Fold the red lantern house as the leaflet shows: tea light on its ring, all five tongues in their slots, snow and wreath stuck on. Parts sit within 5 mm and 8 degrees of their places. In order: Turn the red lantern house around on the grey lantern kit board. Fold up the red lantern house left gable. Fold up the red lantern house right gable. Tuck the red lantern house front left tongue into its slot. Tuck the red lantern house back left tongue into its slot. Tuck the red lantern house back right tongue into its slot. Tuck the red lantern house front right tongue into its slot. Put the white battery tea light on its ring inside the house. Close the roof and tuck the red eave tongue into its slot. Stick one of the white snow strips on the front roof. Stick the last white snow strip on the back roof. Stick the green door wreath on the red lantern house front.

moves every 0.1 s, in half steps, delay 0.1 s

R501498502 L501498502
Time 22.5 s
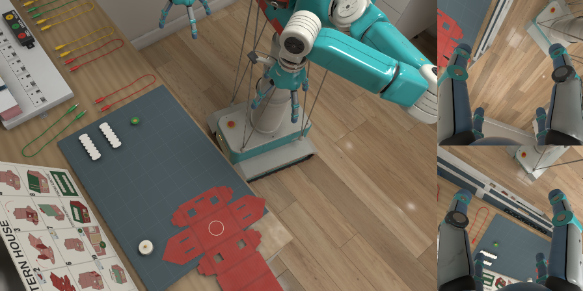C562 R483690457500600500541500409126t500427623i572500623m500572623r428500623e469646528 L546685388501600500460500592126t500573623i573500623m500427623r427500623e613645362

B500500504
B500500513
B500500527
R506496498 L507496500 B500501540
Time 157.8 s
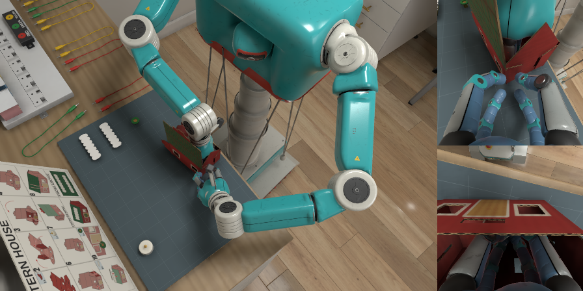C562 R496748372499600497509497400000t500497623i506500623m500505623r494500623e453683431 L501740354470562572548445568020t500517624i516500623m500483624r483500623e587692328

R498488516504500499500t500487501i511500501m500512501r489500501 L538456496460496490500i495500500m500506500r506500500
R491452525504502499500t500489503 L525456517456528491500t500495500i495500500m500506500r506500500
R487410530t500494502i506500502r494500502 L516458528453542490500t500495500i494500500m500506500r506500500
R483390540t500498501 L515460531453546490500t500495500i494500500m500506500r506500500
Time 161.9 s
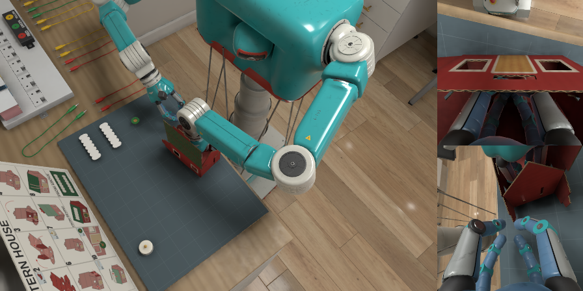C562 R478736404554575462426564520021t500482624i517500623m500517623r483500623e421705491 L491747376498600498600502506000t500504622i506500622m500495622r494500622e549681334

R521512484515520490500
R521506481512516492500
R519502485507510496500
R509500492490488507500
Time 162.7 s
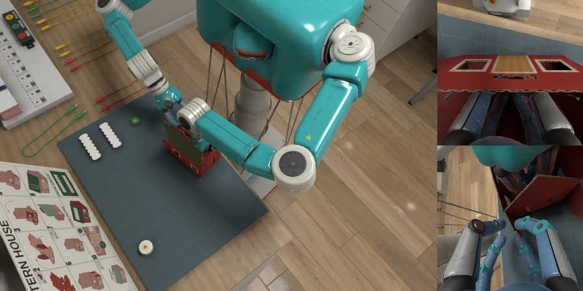C562 R483739400555575463422562509022t500482624i518500623m500517623r483500623e423706485 L491747376498600498600502506000t500504622i506500622m500495622r494500622e549681334

R493498497462448525500e490482499
R496498498469456523500i499500499
R503496498479470516500i498500499
R509496496495492503500i497500499
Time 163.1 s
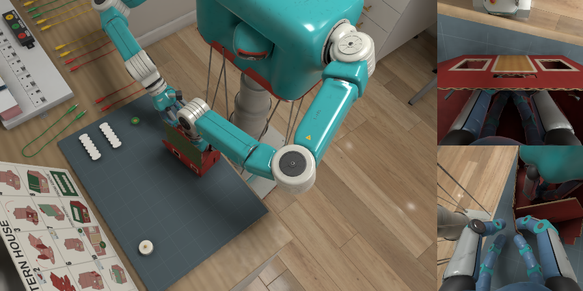C562 R482740400555575463416546471021t500482624i519500624m500517623r483500623e422704485 L491747376498600498600502506000t500504622i506500622m500495622r494500622e549681334

R514498496509514492500m500500501
R512500492517526486500
R509500492518526488500
R506498494512516492500
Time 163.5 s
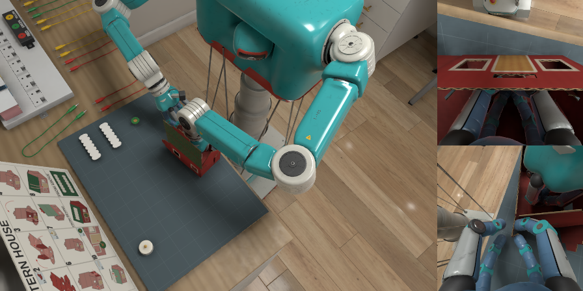C562 R485739399555575462416550479022t500482624i516500623m500517624r483500623e423705483 L491747376498600498600502506000t500504622i506500622m500495622r494500622e549681334

R502498496505506497500i501500500
hold
hold
Rm500499499
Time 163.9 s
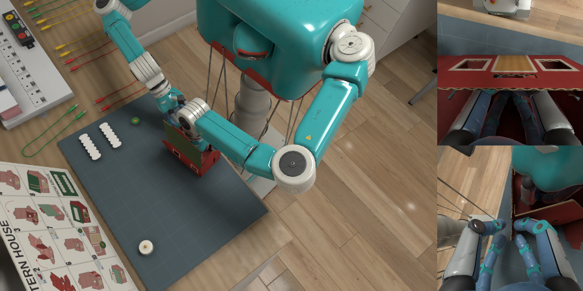C562 R486739398555575462417553485022t500482624i517500623m500518624r483500623e423705483 L491747376498600498600502506000t500504622i506500622m500495622r494500622e549681334

hold
hold
R497500499
hold
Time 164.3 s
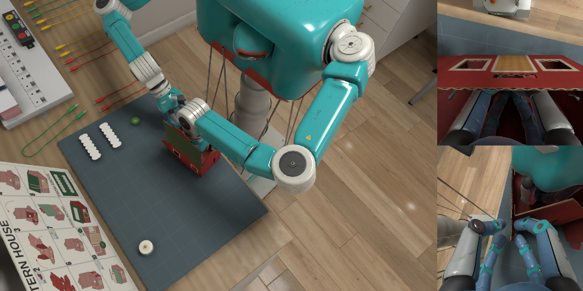C562 R485739398555575462417553485022t500482624i517500623m500518623r483500623e423705483 L491747376498600498600502506000t500504622i506500622m500495622r494500622e549681334

hold
hold
R499496498492488506500t500505500i496500501r505500500
R499496498485480510500i496500500
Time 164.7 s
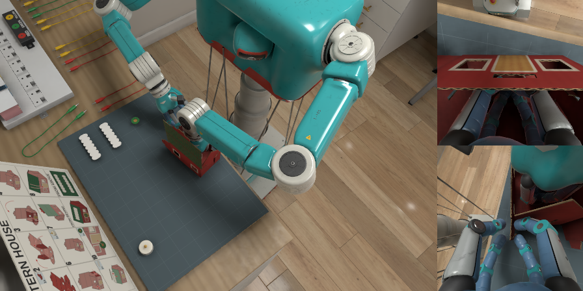C562 R485739398555575462417553484021t500482624i517500623m500517623r483500623e423705483 L491747376498600498600502506000t500504622i506500622m500495622r494500622e549681334

R498498497492490506500t500503500i497500500r503500500
R499500496503504498500t500504497i493500496m500491497r507500496
Rt500509494i486500491m500484492r514500491
Rt500509494i486500491m500484491r514500491
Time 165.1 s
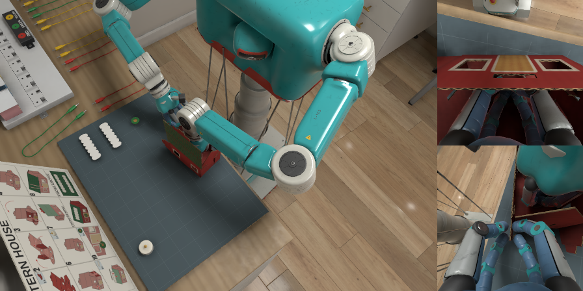C562 R485739398555575462416550478008t500490621i510500621m500512621r491500621e423705482 L491747376498600498600502506000t500504622i506500622m500495622r494500622e549681334

Rm500487493r511500493
R500496500502500499500t500507497i488500493m500487493r512500493
Rt500507496i487500492m500486492r513500492
Rt500508495i486500492m500485491r514500491
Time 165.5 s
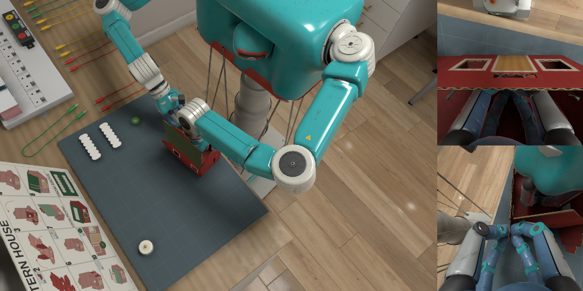C562 R485739397554575463416550478004t500492620i508500620m500510620r492500620e423705482 L491747376498600498600502506000t500504622i506500622m500495622r494500622e549681334

Rt500509495i485500491m500484490r515500490
Rt500509494i484500490m500483489r516500489
Ri485500490r515500490
R501498502t500508495i486500491m500484490r514500491
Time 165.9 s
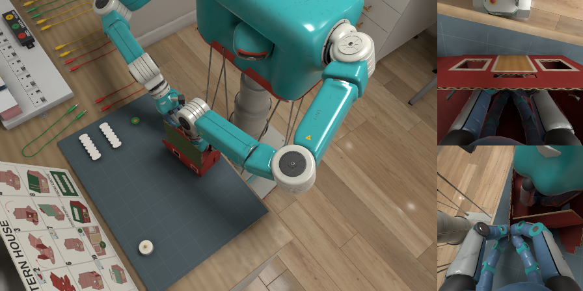C562 R485739397554575463416550478003t500493620i508500620m500510620r493500620e423705482 L491747376498600498600502506000t500504622i506500622m500495622r494500622e549681334

Rt500507496i487500492m500485491r513500492
Ri488500493
Rm500486491
Rt500507496i489500493m500486492r512500492
Rt500506496i489500494m500487492r512500493
Ri490500494r511500493
Rt500504498i493500496m500491495r508500496
Rt500502499i497500498m500497498r503500498
Rt500499500i501500500m500501500r499500500
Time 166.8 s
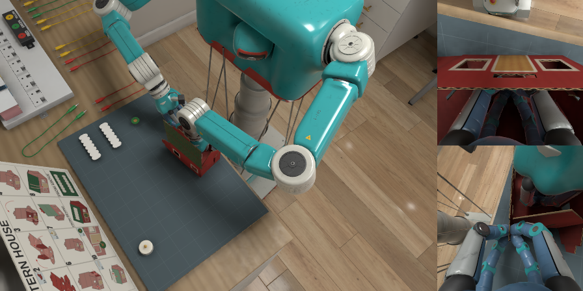C562 R485739397554575463416550478004t500492620i508500620m500509620r492500620e423705482 L491747376498600498600502506000t500504622i506500622m500495622r494500622e549681334

Rt500498500i502500500m500502500r498500500
Rt500497500i503500500m500504500r497500500
Rt500496500i504500500m500504500r497500500
Rr497500500
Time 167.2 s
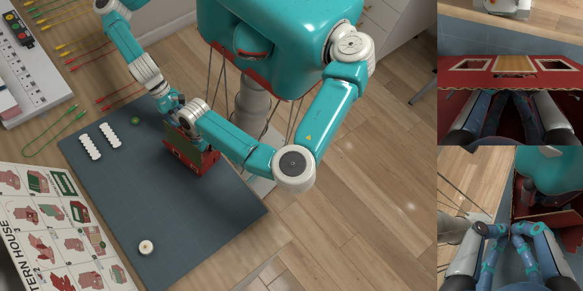C562 R485739398555575463416550478008t500490620i510500620m500512620r490500620e423705482 L491747376498600498600502506000t500504622i506500622m500495622r494500622e549681334

Rm500503500
Ri501500500
Rm500501500
R497498499
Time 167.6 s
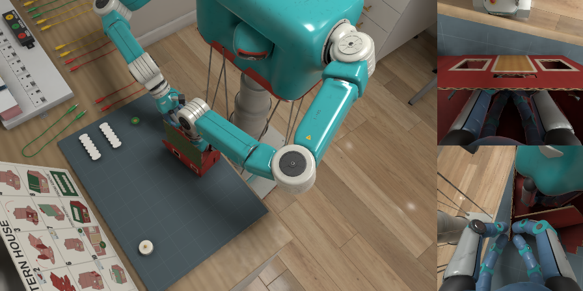C562 R485739398555575463416550478014t500487620i513500620m500515620r487500620e423705482 L491747376498600498600502506000t500504622i506500622m500495622r494500622e549681334

R496492501m500499500
R492484503
R487474506
R482468512502504499500
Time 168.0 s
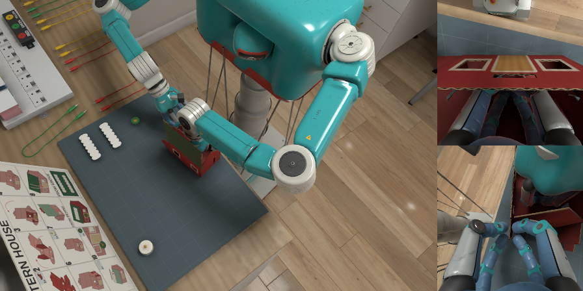C562 R484738398555575463416550478015t500487620i513500620m500515620r487500620e423704482 L491747376498600498600502506000t500504622i506500622m500495622r494500622e549681334

R466470525512518492500t500497501i502500501m500501501r497500501
R456474534521530484500t500496502i504500502m500503502r496500502
R469484525517524486500t500495502i505500502m500503502r495500502
Ri504500502m500503502r496500502
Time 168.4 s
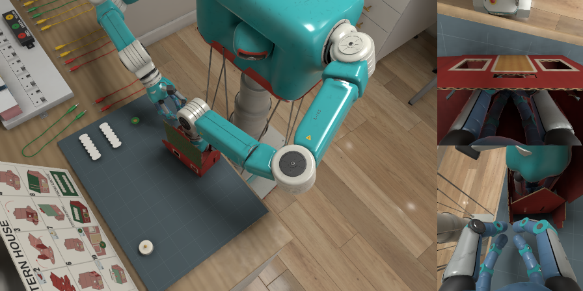C562 R478732403554575462417556492017t500485621i515500621m500516621r485500621e419700489 L491747376498600498600502506000t500504622i506500622m500495622r494500622e549681334

R499498498r497500501
Rt500499501i502500501
R497498499498498501500r499500500
R494498494491488508500t500503499i495500498m500494498r506500498
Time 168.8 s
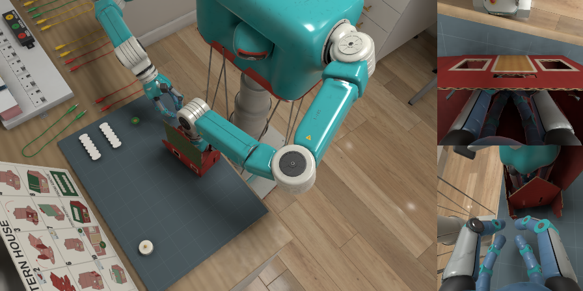C562 R476731404555575462419558498023t500482623i518500623m500518623r482500623e419700490 L491747376498600498600502506000t500504622i506500622m500495622r494500622e549681334

R491498489484474515500t500501500i499500500m500499500r501500500
R487498484474462522500t500504499i494500498m500494498r505500498
R483496482467454527500t500499501i502500501m500501501r498500501
R481496482465452530500t500499501i501500501m500502501r499500501
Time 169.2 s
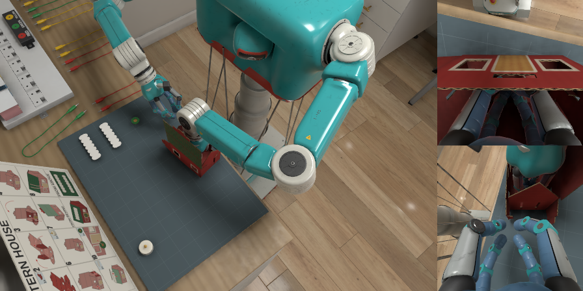C562 R475731402553576462415548477019t500483623i516500622m500516622r484500622e418699489 L491747376498600498600502506000t500504622i506500622m500495622r494500622e549681334

R481496482465452530500
R481498482465450530500
R482498481465450530500
R482496481465452530500
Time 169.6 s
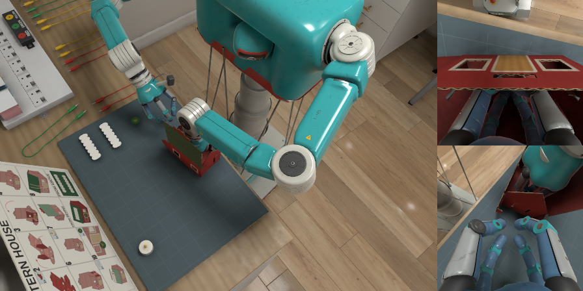C562 R471731398550577461424519438021t500482624i517500623m500517623r483500623e418697486 L491747376498600498600502506000t500504622i506500622m500495622r494500622e549681334

R482496481465450530500
R481498482465450530500
R481498482465450530500
R482496483465450530500
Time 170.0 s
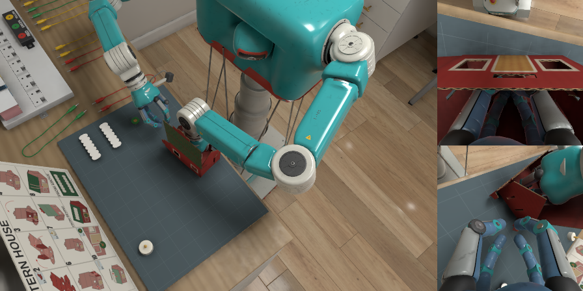C562 R467730394548577458451484414021t500482624i517500623m500517623r483500623e417695485 L491747376498600498600502506000t500504622i506500622m500495622r494500622e549681334

R482496481465450530500
R482498481464450529500e497492495
R484500479466454528500
R492508481474464522500
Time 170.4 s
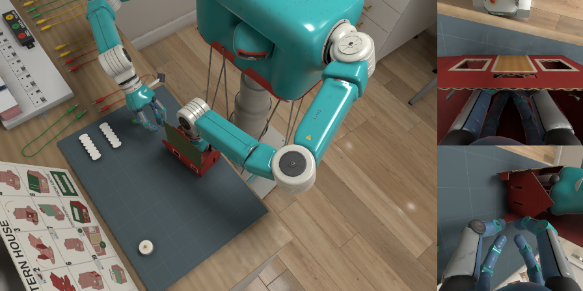C562 R463730390547576455490454412021t500482624i517500623m500517623r483500623e417694483 L491747376498600498600502506000t500504622i506500622m500495622r494500622e549681334

R501514480482476517500
R504512488491488508500
hold
R499500498
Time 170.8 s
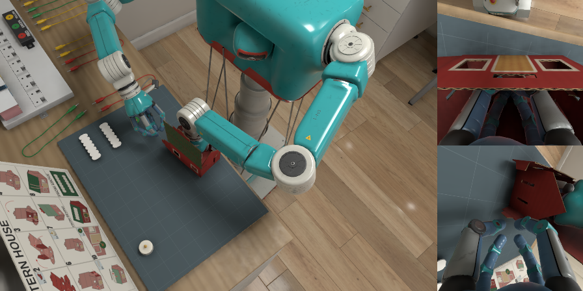C562 R463732387546575453513442419021t500482624i517500623m500517623r483500623e418695481 L491747376498600498600502506000t500504622i506500622m500495622r494500622e549681334

R499498498500500500500
hold
R500500500498498501500
R499510498493488507500
R501520497487478516500
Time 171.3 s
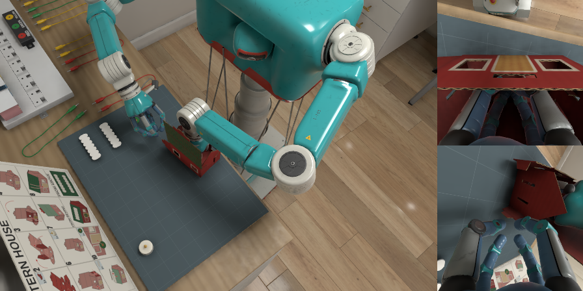C562 R463733387546575453514442420021t500482624i517500623m500517623r483500623e418695481 L491747376498600498600502506000t500504622i506500622m500495622r494500622e549681334

R502524496483474518500
R502526496483474518500
R508520490485476517500
R515512483487480513500
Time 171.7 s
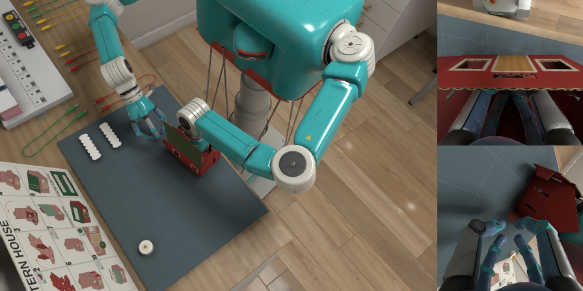C562 R463738386545576453537436433021t500482624i517500623m500517623r483500623e419698480 L491747376498600498600502506000t500504622i506500622m500495622r494500622e549681334

R517506479491484511500
R515504483494490506500
R509500489508514490500
R505498497522540476500
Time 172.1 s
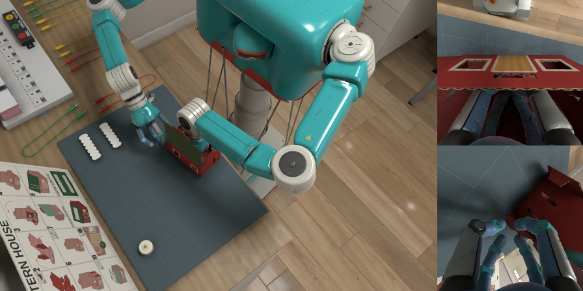C562 R467740383545576453548435441021t500482624i517500623m500517623r483500623e421698477 L491747376498600498600502506000t500504622i506500622m500495622r494500622e549681334

R501498502531552467500
R501500504533552466500t500501499
R501500504532554465500
R501498504528552467500
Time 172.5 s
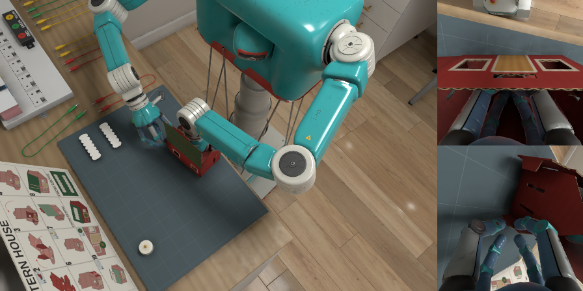C562 R467740383545576453505445417021t500483623i518500623m500517623r483500623e422701478 L491747376498600498600502506000t500504622i506500622m500495622r494500622e549681334

R501498502526542473500
R502498496518530481500
R502498489504508495500
R504498488491486508500
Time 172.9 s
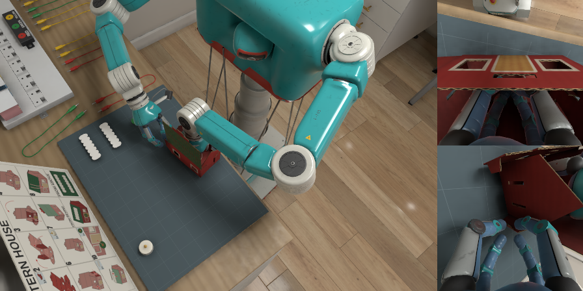C562 R468740383545576453474460412021t500483623i518500623m500517623r483500623e423702478 L491747376498600498600502506000t500504622i506500622m500495622r494500622e549681334

R507498488487476516500
R508500490485474517500t500500501
R506500494491482511500
hold
